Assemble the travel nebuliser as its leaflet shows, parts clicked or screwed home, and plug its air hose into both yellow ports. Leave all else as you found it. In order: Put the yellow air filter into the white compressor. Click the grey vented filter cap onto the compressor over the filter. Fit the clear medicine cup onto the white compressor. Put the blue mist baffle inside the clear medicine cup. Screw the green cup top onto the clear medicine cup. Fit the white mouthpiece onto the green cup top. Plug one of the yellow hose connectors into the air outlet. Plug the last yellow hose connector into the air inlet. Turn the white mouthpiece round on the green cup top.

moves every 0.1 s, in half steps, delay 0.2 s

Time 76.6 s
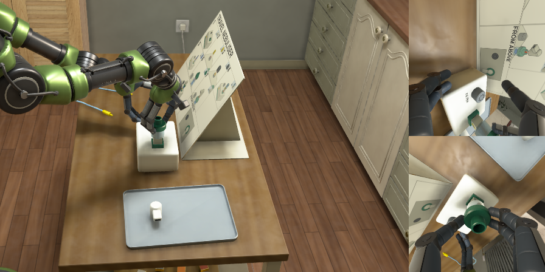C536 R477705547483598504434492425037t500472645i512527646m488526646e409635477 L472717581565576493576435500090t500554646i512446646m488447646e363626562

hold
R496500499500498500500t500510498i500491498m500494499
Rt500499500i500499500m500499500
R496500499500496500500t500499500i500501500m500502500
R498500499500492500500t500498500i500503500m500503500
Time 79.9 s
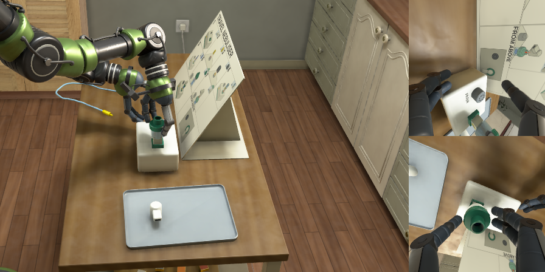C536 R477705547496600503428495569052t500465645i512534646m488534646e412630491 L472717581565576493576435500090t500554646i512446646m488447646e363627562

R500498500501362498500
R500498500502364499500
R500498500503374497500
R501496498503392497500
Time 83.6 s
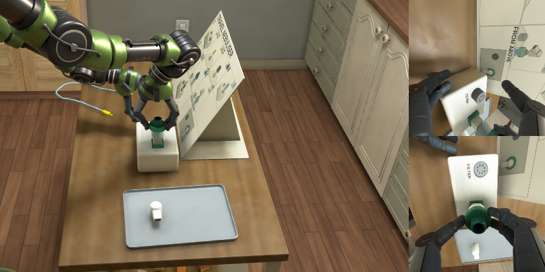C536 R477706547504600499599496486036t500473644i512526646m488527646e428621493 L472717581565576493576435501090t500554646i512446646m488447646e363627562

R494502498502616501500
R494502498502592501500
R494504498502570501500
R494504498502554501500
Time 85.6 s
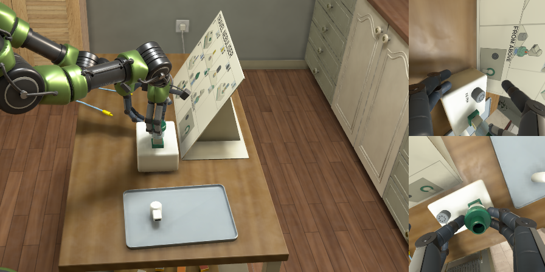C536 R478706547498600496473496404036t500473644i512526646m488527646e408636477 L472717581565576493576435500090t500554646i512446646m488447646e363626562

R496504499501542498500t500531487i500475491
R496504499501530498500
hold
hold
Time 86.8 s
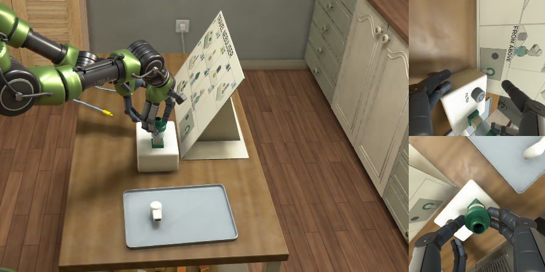C536 R478706547496600496446495416036t500473645i512526646m488527646e406636477 L472717581565576493576435500090t500554646i512446646m488447646e363626562

R498498499500500500500
hold
hold
hold
R496500501501498496500t500523492i500482494m500482494
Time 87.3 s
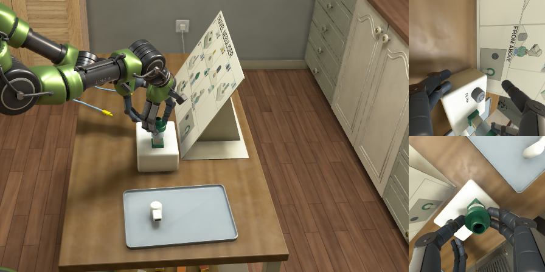C536 R478706547495600496446494416036t500473645i512526646m488527646e407636477 L472717581565576493576435500090t500554646i512446646m488447646e363626562

R494504500502496494500t500507499i500495499m500494499
R494504500502494494500t500499500i500501500m500501500
R494504500501490496500t500498500i500502500m500502500
R494504500501468496500t500497500i500503500m500503500
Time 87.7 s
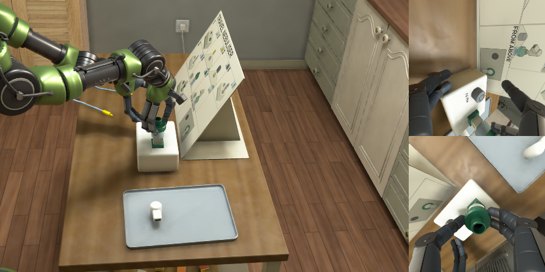C536 R478706547497600497447495416039t500472645i512527646m488528646e406636477 L472717581565576493576435500090t500554646i512446646m488447646e363626562

R496500499501442498500t500497500i500504500m500504500
R498498499501414498500t500495500i500505500m500505500
R498494499502394499500t500495500
R498496501502382499500t500497500
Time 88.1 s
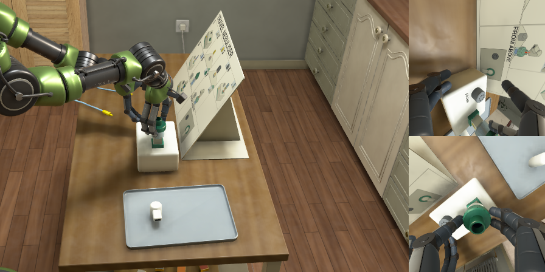C536 R477707547498600496471495405047t500468645i512531646m488531646e408636477 L472717581565576493576435501090t500554646i512446646m488447646e363626562

R498494501502378501500
R498494501502376501500
R498494499502376501500
R496494499502376501500
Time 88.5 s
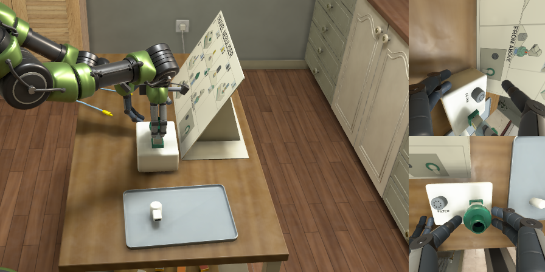C536 R477706547501600496536496407052t500465645i512534646m488533646e415632481 L472717581565576493576435500090t500554646i512446646m488447646e363626562

R496494499502376501500
R494494498501376502500
R494496498499378502500
R494496498499388502500
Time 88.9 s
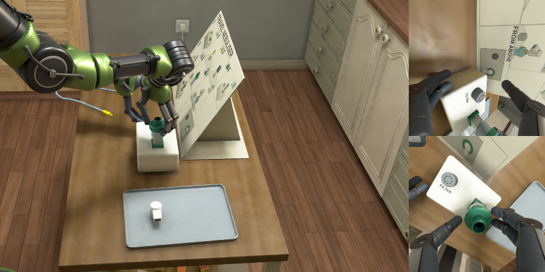C536 R477706547504600498588496453052t500465645i512534646m488533646e424626488 L472717581565576493576435500090t500554646i512446646m488447646e363627562

R497496497499404502500
R496496499499436502500
R496496499500466500500
hold
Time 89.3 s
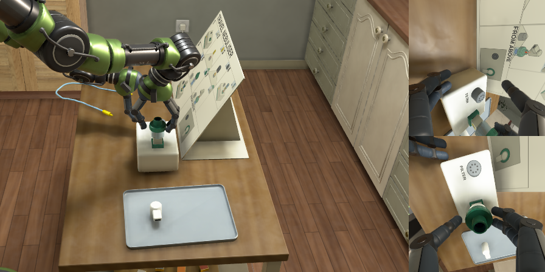C536 R476706547503600500600497507052t500465645i512534646m488533646e430619495 L472717581565576493576435500090t500554646i512446646m488447646e363627562

hold
hold
R499498498500500500500
hold
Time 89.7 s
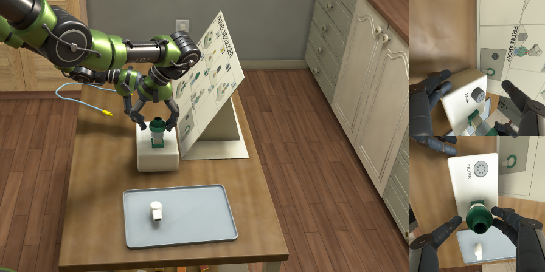C536 R476706547503600500599497513052t500465645i512534646m488533646e430618496 L472717581565576493576435500090t500554646i512446646m488447646e363627562

hold
Rt500504501i500496501m500496501
R496498499500502500500
R496498499500504500500t500505500i500496500m500496500
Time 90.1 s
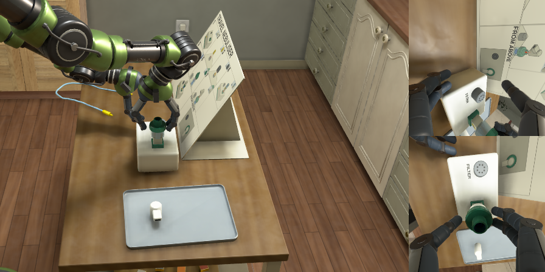C536 R476706547503600500599497513051t500465645i512533646m488533646e431618496 L472717581565576493576435500090t500554646i512446646m488447646e363627562

R496498499500506500500t500505500i500495500m500495500
R496498499500516500500t500505500i500499500m500499500
R496498499500528500500t500505500
R496500499500538500500t500505500
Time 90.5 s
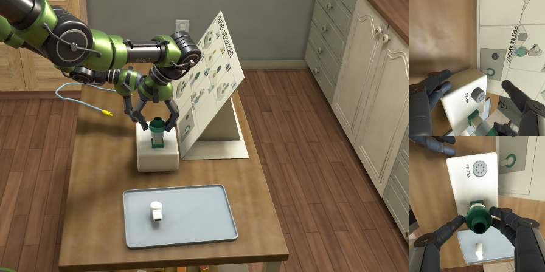C536 R477706547503600500600497509042t500471646i512530647m488530647e430618496 L472717581565576493576435500090t500554646i512446646m488447646e363627562

R496500499500544500500t500505499i500495499m500495499
R496502499500548500500t500517494i500484496m500484496
R498502499500550500500t500528487i500475492m500475492
R498504499500550500500t500531485i500472491m500472491
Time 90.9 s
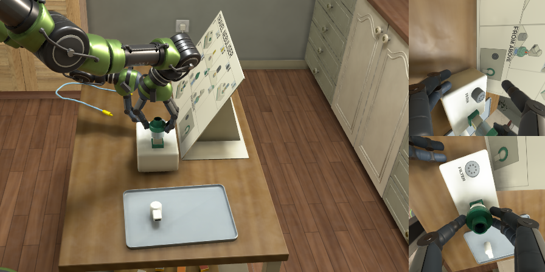C536 R476706547503600499599497486039t500474645i512530647m488530647e429621493 L472717581565576493576435500090t500554646i512446646m488447646e363627562

R498504499500550500500
R498502499500548500500
R498502499500548500500t500529487i500472491m500472491
R498502499500548500500
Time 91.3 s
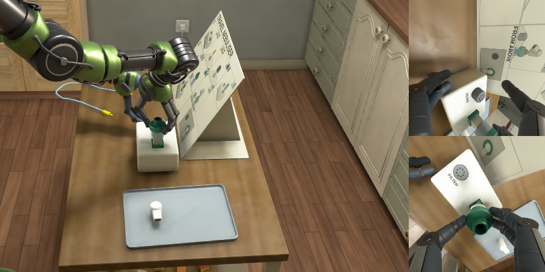C536 R476706547503600498591496459036t500476644i512529646m488530646e426624490 L472717581565576493576435500090t500554646i512446646m488447646e363626562

R498502499502550501500
R498502499502550501500
R498502499502550501500
R498502499500548500500
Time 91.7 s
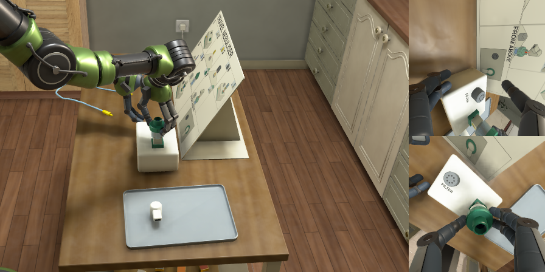C536 R477707548502600498576497436036t500476644i512529646m488530646e423627486 L472717581565576493576435500090t500554646i512446646m488447646e363626562

R498502499500548500500
R498502499500548500500
R498502499500550500500
R498502499500550500500
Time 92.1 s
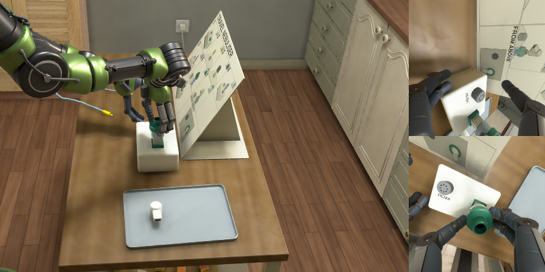C536 R477707548502600497556496417036t500476644i512529646m488530646e419630483 L472717581565576493576435500090t500554646i512446646m488447646e363626562

R498502499500550500500
R496502499500550500500
R496502499500548500500
R496502499501540498500
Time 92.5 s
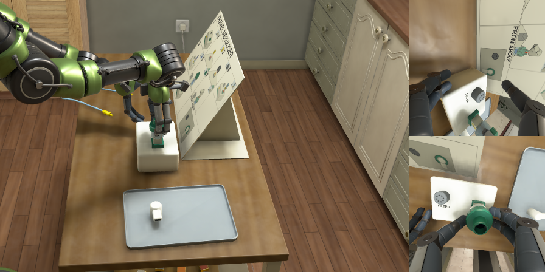C536 R477707548500600496528496404036t500476644i512529646m488530646e415632481 L472717581565576493576435500090t500554646i512446646m488447646e363626562

R496502499501530498500
R496502499502522501500
R498498499500492500500
hold
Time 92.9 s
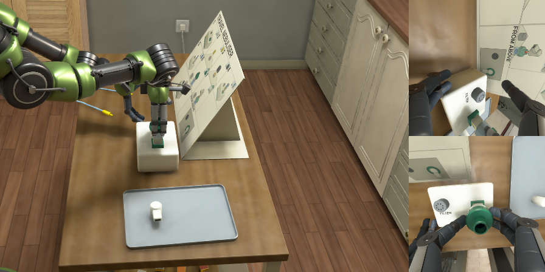C536 R477707548500600497513497401036t500476644i512529646m488529646e413634479 L472717581565576493576435500090t500554646i512446646m488447646e363626562

hold
hold
hold
R500502500500510500500
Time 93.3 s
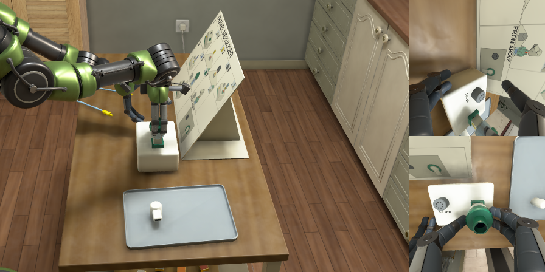C536 R477707548500600496519496402036t500476644i512529646m488529646e413633480 L472717581565576493576435500090t500554646i512446646m488447646e363626562

R500506500500518500500
R498506499501522498500
R498506499501520498500
hold
R498504499500510500500
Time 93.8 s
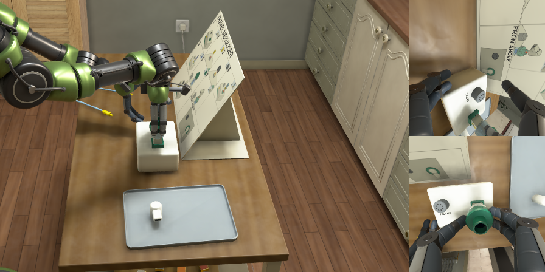C536 R477707548500600496511496401036t500476644i512529646m488529646e412634479 L471716581565576493576435500090t500554646i512446646m488447646e363626562

hold
hold
hold
hold
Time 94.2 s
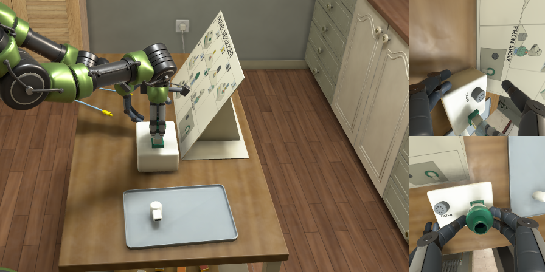C536 R477707548501600496507496400036t500476644i512529646m488529646e412634479 L472716581565576493576435500090t500554646i512446646m488447646e363626562

R496504499500502500500t500515495i500485496m500485496
R496502499t500500499i500500501m500499500
R496502499500500500500t500499500i500501500m500501500
R496502499500498500500t500498500i500503500m500502500
Rt500497500i500503499m500503500
R498500499500496500500t500490501i500507500m500507500
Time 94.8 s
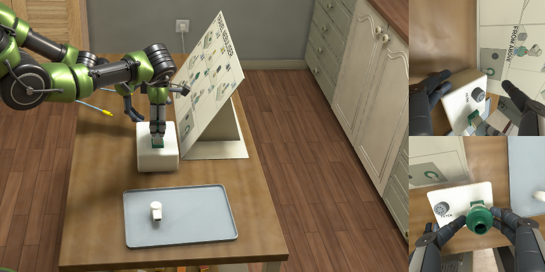C536 R477707548501600496507496400041t500474644i512532647m488532647e412634479 L472717581565576493576435500090t500554646i512446646m488447646e363626562

Rt500489501i500507500m500507500
R499496498500496500500t500492501i500504500m500503500
R493490494500496500500i500500499
R489482489502492501500i500498500
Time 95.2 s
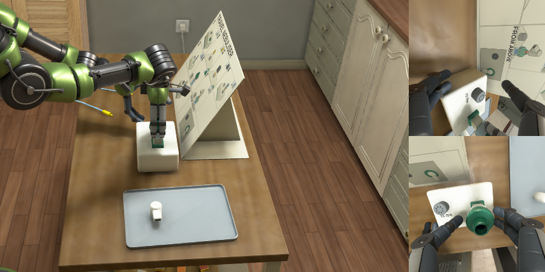C536 R477707548501600496509496401058t500463645i512538647m488538647e412634479 L472717581565576493576435500090t500554646i512446646m488447646e363626562

R484482481505476497500t500499500i500499500
R484484475505456495500
R482492466508436492500
R484494460509422490500
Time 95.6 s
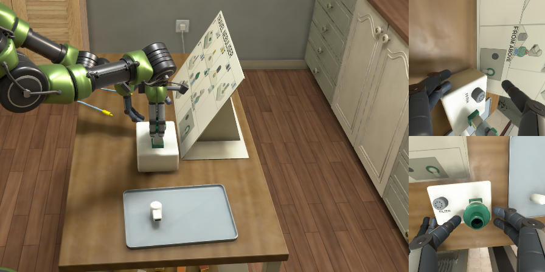C536 R475705546502600498520498402057t500463645i512537646m488537647e410635477 L472717581565576493576435500090t500554646i512446646m488447646e363626562

R483500456507416487500
R484502452508412486500
R484506450506412485500
R487506449504410485500
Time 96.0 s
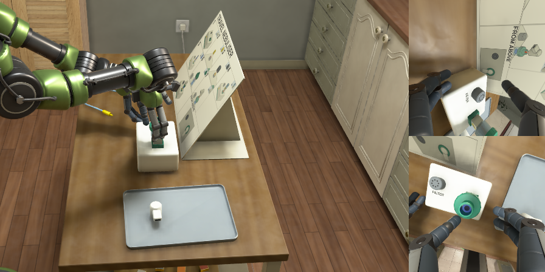C536 R473705539508600505561499421057t500462645i512537646m488537647e409636473 L472717581565576493576435500090t500554646i512446646m488447646e363626562

R487508447500410484500
R489510447501412482500
R492512446499412481500
R492512446497412479500
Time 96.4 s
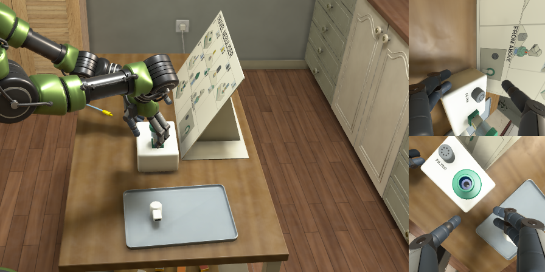C536 R472706531514598512592492461057t500462645i512537646m488537647e407637471 L472717581565576493576435500090t500554646i512446646m488447646e363626562

R493512447495412478500
R494514445494412478500
R498514446494412478500
R499516448492412477500
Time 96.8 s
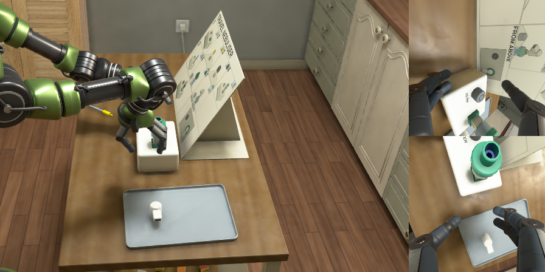C536 R471708522518597519598480509057t500462645i512537646m488537647e405638469 L472717581565576493576435500090t500554646i512446646m488447646e363626562

R499516448490414477500
R499516448490414477500
R501516449488414476500
R503518451488414476500
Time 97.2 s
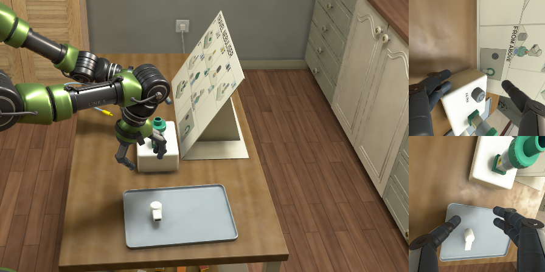C536 R471711513520595524578470555057t500462645i512537646m488537647e400639466 L472717581565576493576435500090t500554646i512446646m488447646e363626562

R504518453486412476500
R506518454486412476500
R507518456486414476500
R509516459486414476500
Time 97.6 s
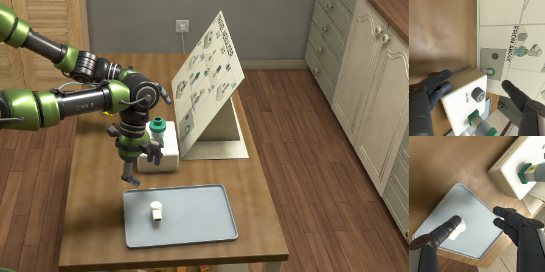C536 R473714505520594528538467586057t500462645i512537646m488537647e394640462 L472717581565576493576435500090t500554646i512446646m488447646e363626562

R508516461486414476500
R510516461486414476500
R511516466486414476500
R513516468486414476500
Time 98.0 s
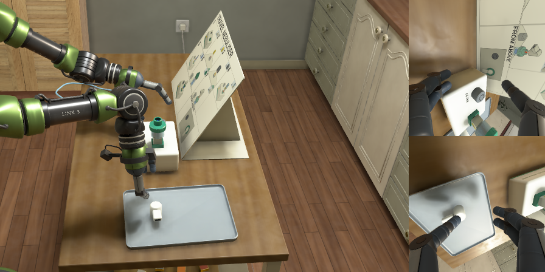C536 R475718498518594530482473595057t500462645i512537646m488537647e388641458 L472716581565576493576435500090t500554646i512446646m488447646e363626562

R515516473486414476500
R514516477486414476500
R515516481488414476500
R516516486488414476500
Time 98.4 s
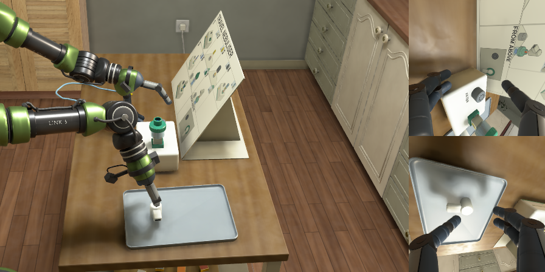C536 R477720494515594531441483579057t500462645i512537646m488537647e383641456 L472716581565576493576435500090t500554646i512446646m488447646e363626562

R517512492489424479500
R514512495492436481500
R509510498495454486500
R506510500496472491500
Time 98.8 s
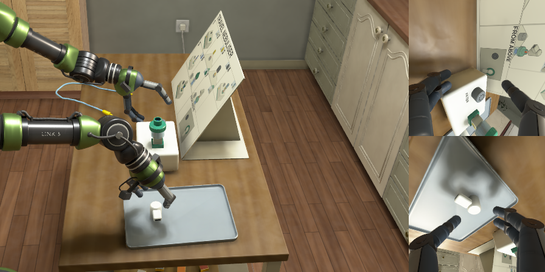C536 R480723493512594532411496546057t500462645i512537646m488537647e381641455 L472716581565576493576435500090t500554646i512446646m488447646e363626562

R502506501497486495500
R500504500
hold
hold
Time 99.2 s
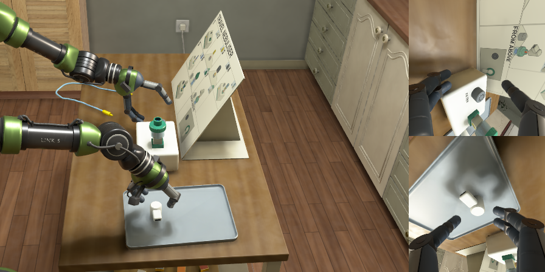C536 R481724493511594531406500534057t500462645i512537646m488537647e381641455 L472716581565576493576435500090t500554646i512446646m488447646e363626562

hold
R498502499t500505500i500495500m500495500
R496508499
R496516499t500505500i500495500m500495500
R496522501t500505500i500495500m500495500
R498526501t500505500i500495500m500495500
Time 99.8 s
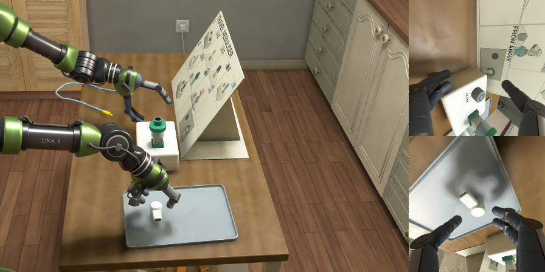C536 R481725493511594531406500534050t500466645i512533646m488534647e381641455 L472716581565576493576435500090t500554646i512446646m488447646e363626562

R498526501t500505500i500495500m500495500
R498522499t500505500i500495500m500495500
R496518499t500505500i500495500m500495500
R496512499t500505500i500495500m500495500
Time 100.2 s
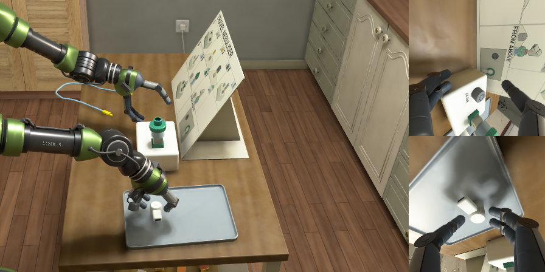C536 R481730493511594532406500534040t500472645i512528647m488528647e383641456 L472716581565576493576435500090t500554646i512446646m488447646e363626562

R498508499t500505500i500495500m500495500
Rt500505500i500495500m500495500
R498500499t500505500i500495500m500495500
Rt500505500i500495500m500495500
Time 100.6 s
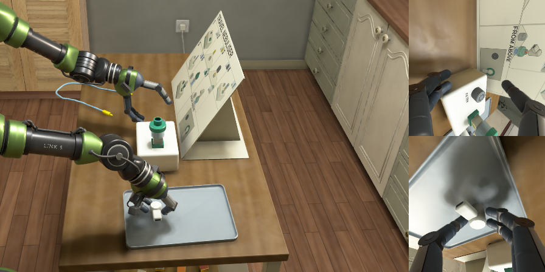C536 R480732493511594532406500534028t500477645i512522646m488523647e384641456 L472716581565576493576435500090t500554646i512446646m488447646e363626562

Rt500499500i500501500m500498500
Rt500512496i500491497m500491497
Rt500523489i500482493m500482493
Rt500532483i500475489m500476489
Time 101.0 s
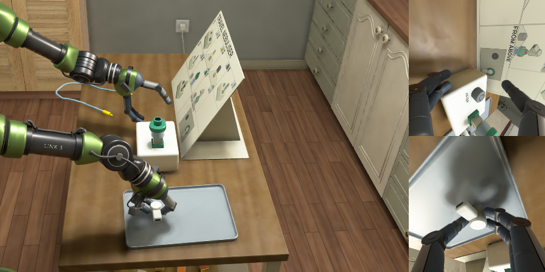C536 R480732493511594532406500534023t500479646i512520647m488520647e384641456 L472716581565576493576435500090t500554646i512446646m488447646e363626562

Rt500529484m500476489
Rt500528485i500474489m500475489
Rm500474489
R498492501
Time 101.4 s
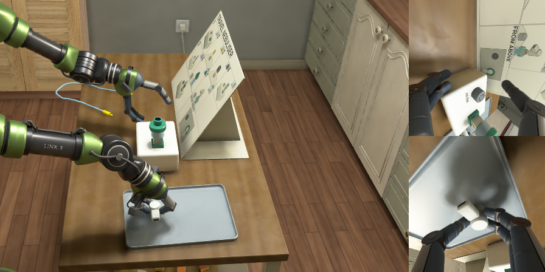C536 R480732493511594531406500534019t500483644i512520646m488519646e384641456 L472716581565576493576435500090t500554646i512446646m488447646e363626562

R498484501501500498500
R497466512499500496500
R496446530
R495426557501502498500
R494412585
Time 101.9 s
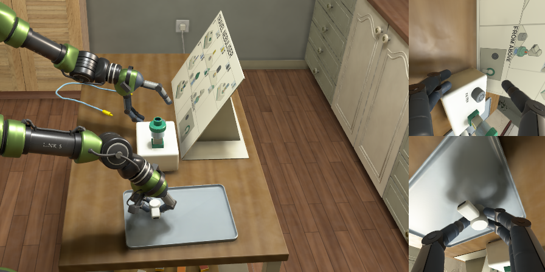C536 R480729494513594531406501534019t500483644i512519646m488519646e382641455 L472716581565576493576435500090t500554646i512446646m488447646e363626562

R493404606
R492402618499502502500
R490404624
R490406626501504502500
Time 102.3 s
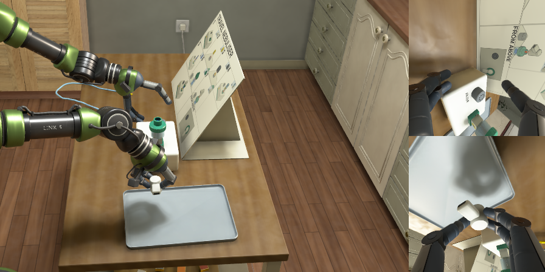C536 R480715507513594531406502535019t500483644i512519646m488519646e383641456 L472716581565576493576435500090t500554646i512446646m488447646e363626562

R490410626
R489412627
R491424620502502501500
R491440605501502502500t500527486m500474488
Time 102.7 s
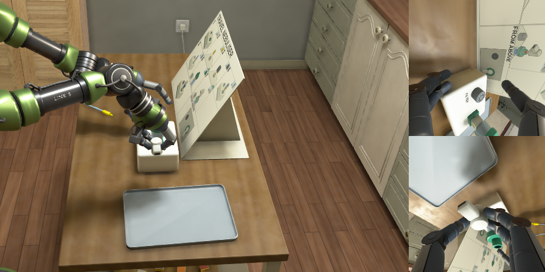C536 R478699531513594531407501537019t500483644i512519646m488519646e390641462 L472716581565576493576435500090t500554646i512446646m488447646e363626562

R492466578
R495488548499502502500
R496502522
hold
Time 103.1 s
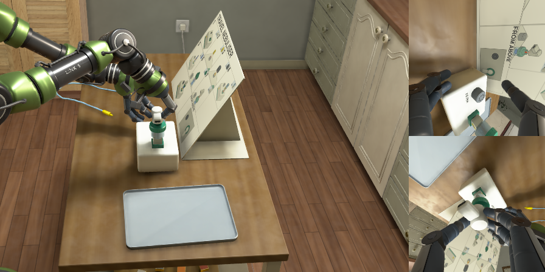C536 R477691545513594531408500538019t500483644i512519646m488519646e396639470 L472717581565576493576435500090t500554646i512446646m488447646e363626562

hold
R498500499
hold
hold
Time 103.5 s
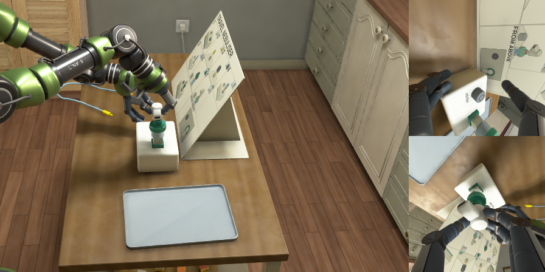C536 R477692546513594531408500539019t500483644i512519646m488519646e396639471 L472717581565576493576435500090t500554646i512446646m488447646e363626562

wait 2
R502500501498496506500
R504502499497492512500t500526487i500474488
R504504499497492512500
R502508499
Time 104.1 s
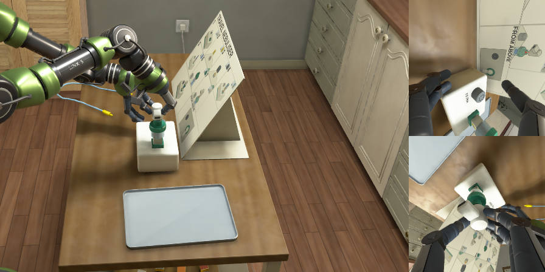C536 R477692546511595531407499538019t500483644i512519646m488519646e398639472 L472716581565576493576435500090t500554646i512446646m488447646e363626562

R500510500
R498512499
R496514499
R497518497
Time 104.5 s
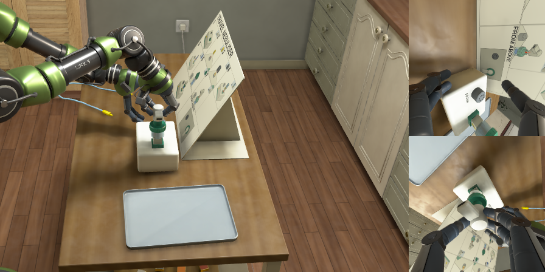C536 R478694547506595530406495535019t500483644i512519646m488519646e399638473 L472717581565576493576435500090t500554646i512446646m488447646e363626562

R497522497
R497528497
R497532497
R495538495t500529485i500477491m500476490
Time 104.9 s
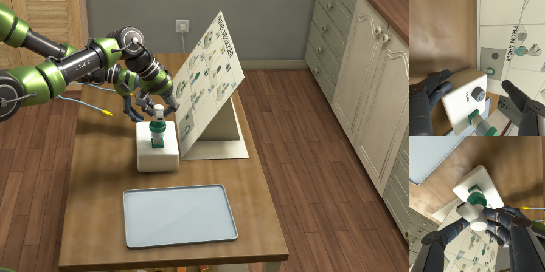C536 R478694547506595530406495535019t500482644i512519645m488518646e399638473 L471716581565576493576435500090t500554646i512446646m488447646e363626562

R495540495
R497534497
hold
hold
